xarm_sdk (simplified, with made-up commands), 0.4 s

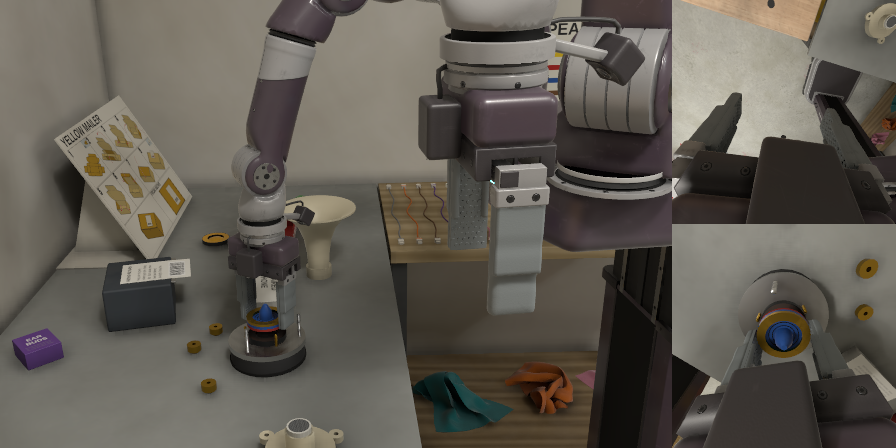R 446 -58 892, 1 0 -100, 82 -57 1, 57. L 277 461 1195, -1 0 -100, 0 -100 0, 94. Base. Camera 416 905 1399, -7 -93 -36, -100 9 -3
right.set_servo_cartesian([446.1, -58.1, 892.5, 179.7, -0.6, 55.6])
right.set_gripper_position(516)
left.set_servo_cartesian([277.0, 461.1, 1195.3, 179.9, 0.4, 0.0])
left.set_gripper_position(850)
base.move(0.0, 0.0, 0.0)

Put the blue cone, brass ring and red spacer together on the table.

right.set_servo_cartesian([437.6, -35.4, 912.2, 179.6, -0.5, 58.9])
right.set_gripper_position(445)
left.set_servo_cartesian([276.7, 460.9, 1195.5, 179.9, 0.4, 0.0])
base.move(0.0, -0.1, 0.0)
